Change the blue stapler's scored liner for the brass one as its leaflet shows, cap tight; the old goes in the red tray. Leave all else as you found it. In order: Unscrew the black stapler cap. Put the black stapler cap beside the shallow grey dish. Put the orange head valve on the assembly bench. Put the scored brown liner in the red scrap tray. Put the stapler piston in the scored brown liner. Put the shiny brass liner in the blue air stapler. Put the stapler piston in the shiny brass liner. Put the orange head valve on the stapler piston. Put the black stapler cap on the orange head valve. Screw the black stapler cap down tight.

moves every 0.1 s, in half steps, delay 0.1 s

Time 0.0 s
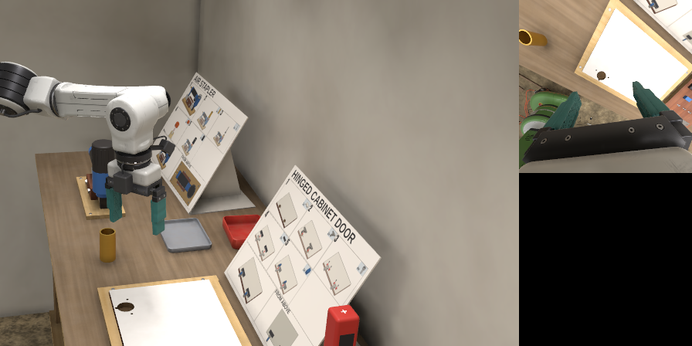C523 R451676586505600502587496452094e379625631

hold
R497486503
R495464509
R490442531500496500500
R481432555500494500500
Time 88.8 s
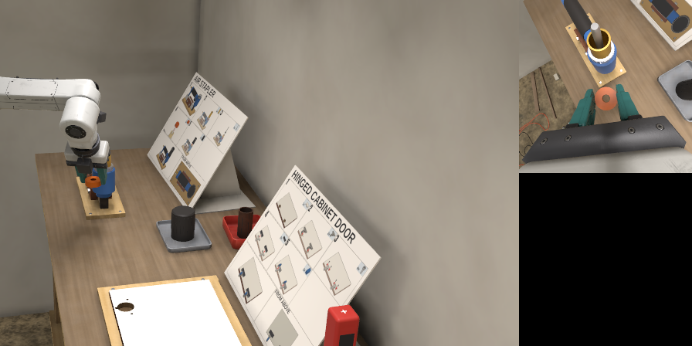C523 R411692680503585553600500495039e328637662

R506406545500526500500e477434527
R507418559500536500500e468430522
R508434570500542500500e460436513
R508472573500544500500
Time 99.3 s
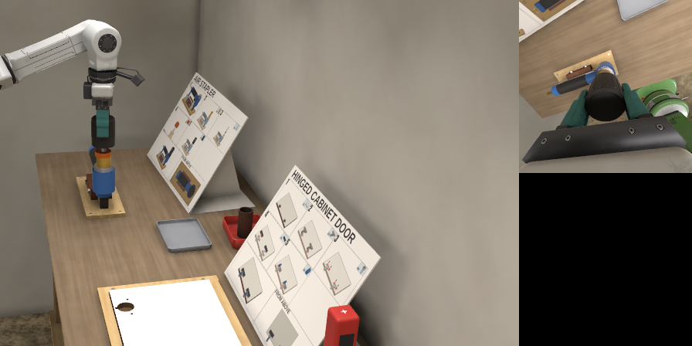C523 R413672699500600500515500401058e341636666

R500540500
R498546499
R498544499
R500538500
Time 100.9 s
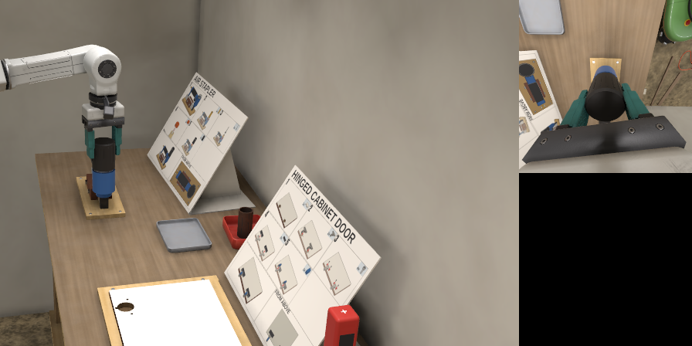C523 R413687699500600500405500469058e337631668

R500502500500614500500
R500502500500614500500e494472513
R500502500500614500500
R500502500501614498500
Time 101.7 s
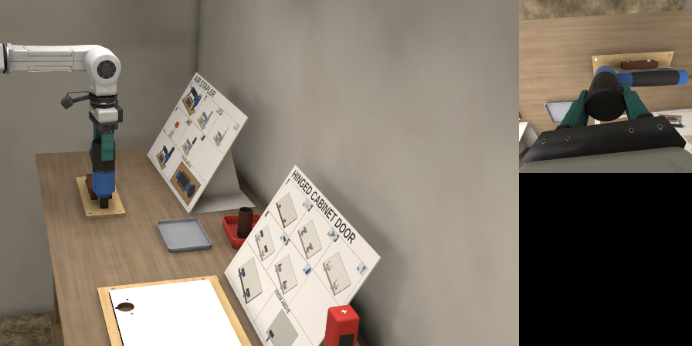C523 R413687699500600500475500597058e336620673

R500502500500614500500
R500502500500614500500
R500502500500614500500e498480506
R500502500500614500500
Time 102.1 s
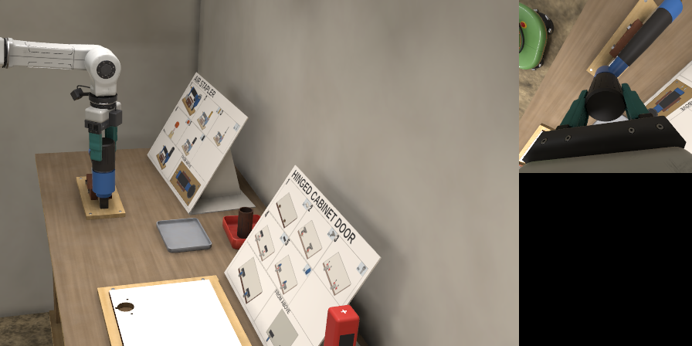C523 R414687699500600500554500584058e336616674

R500502500500614500500
R500502500500614500500e499484504
R500502500500606500500
R500502500500568500500
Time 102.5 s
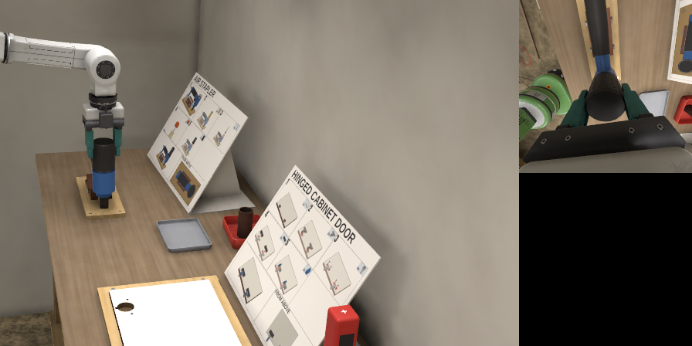C523 R414687699500600500596500528058e336613675

R500502500500528500500
hold
hold
R500502500500498500511
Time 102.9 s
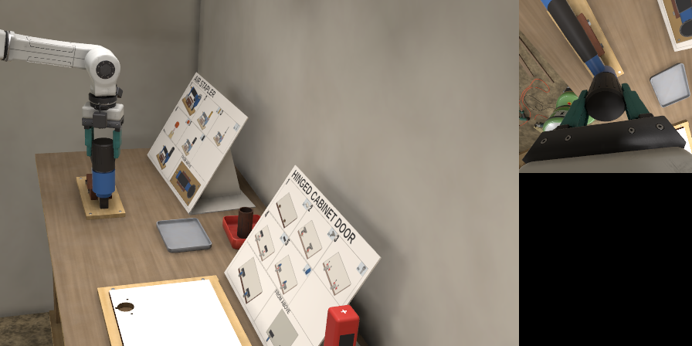C523 R414687699500600500600500497058e336612676

hold
hold
hold
R500500500500492500500
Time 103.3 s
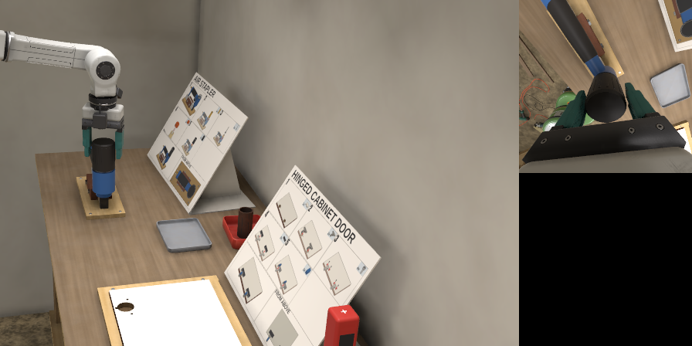C523 R413688699500600500600500497069e336612676

R500498500500454500500e500502500
R500498500500412500500
R498498499500390500500
R498500499500386500500e501514496
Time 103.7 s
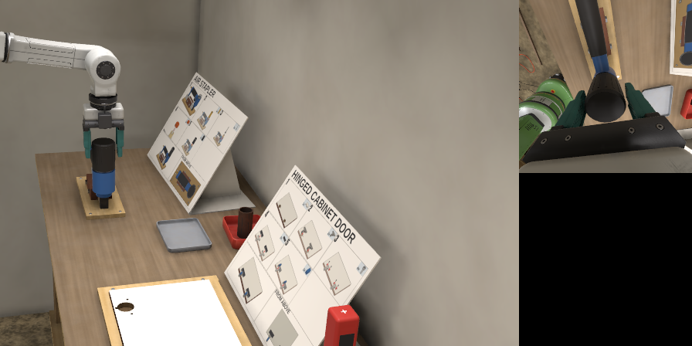C523 R413688699500600500592500538069e336613675

R500500500500386500500
R500500500500388500500
R500500500500388500500e502520494
R501498498500386500500
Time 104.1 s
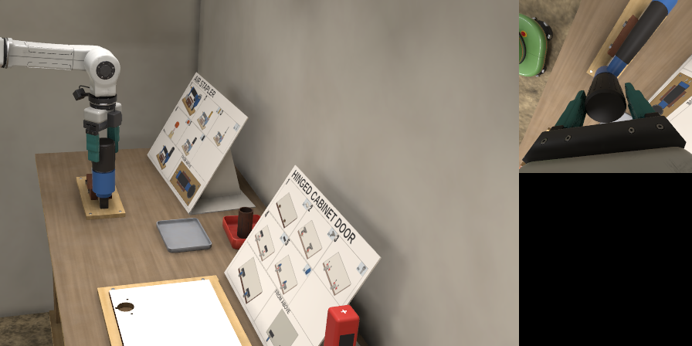C523 R413688699500600500536500593069e335617674

R500498500500386500500
R498500499500386500500e501520493
R500500500500386500500
R500498500500386500500
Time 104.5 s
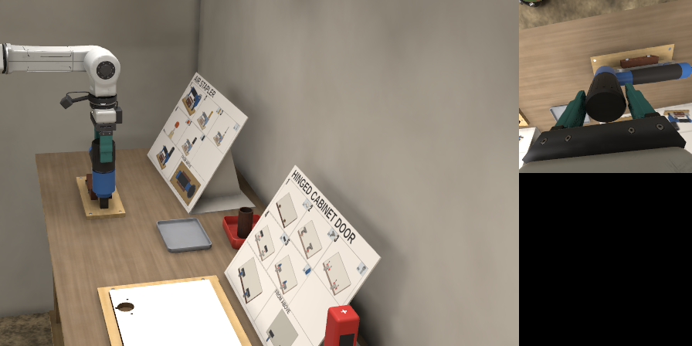C523 R413688699500600500447500585069e335623672

R500498500500386500500e502522491
R500500500500386500500
R501500498500388500500
R500500497500388500500e505524488
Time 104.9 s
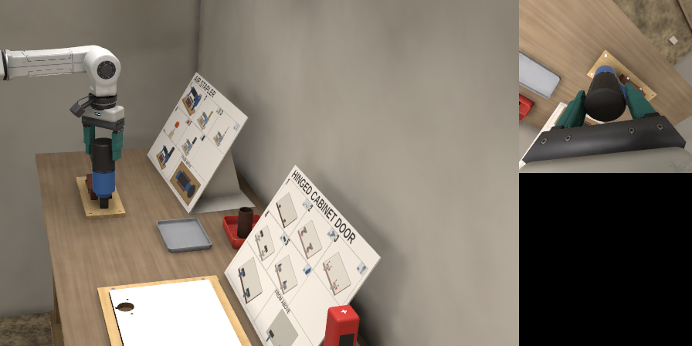C523 R413688699500600500402500519069e336628670

R500498500500386500500
R500498500500386500500
R500500500500386500500e508526488
R500500500500386500500
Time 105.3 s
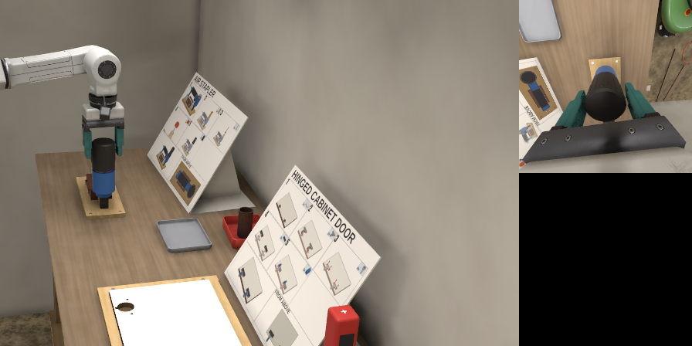C523 R414687699500600500414500450069e337632667

R500500500500386500500
R501498498500388500500e512528484
R500500500500388500500
R498500499500394500460e510526485
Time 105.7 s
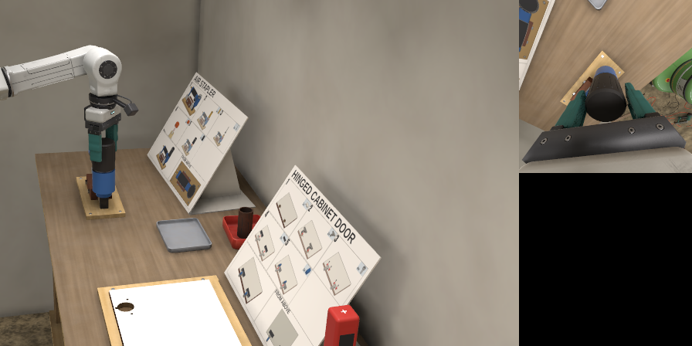C523 R414687699500600500478500403069e339638664

R498500499500430500460
R500498500502472501460
hold
R500500500500502500500
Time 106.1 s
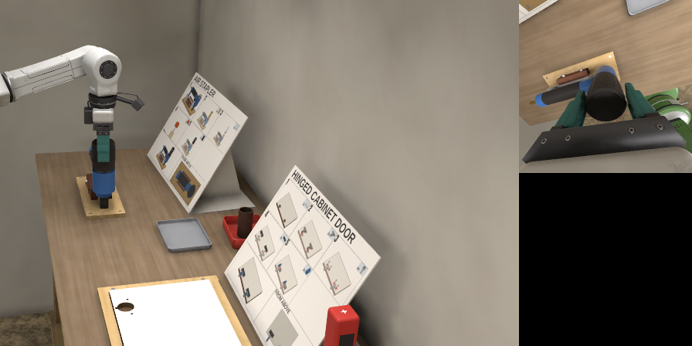C523 R413687699500600500519500402067e340642662

R500500500500502500460
R500500500500500500490
R500500500500500500490
R500500500500508500490
R500500500500546500500
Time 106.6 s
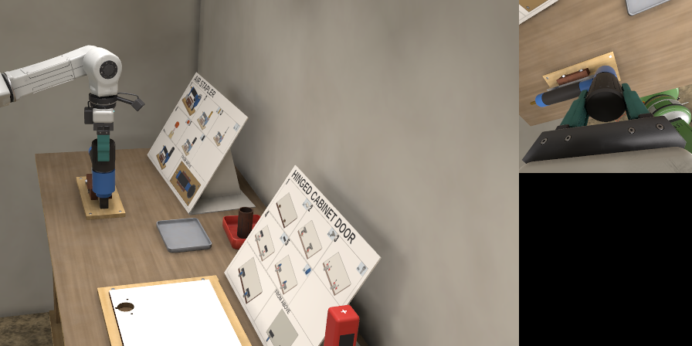C523 R413687699500600500518500402058e340642662

R500500500500588500500e488476514
R500500500500608500500
R500500500500612500500e487468518
R500500500500614500500
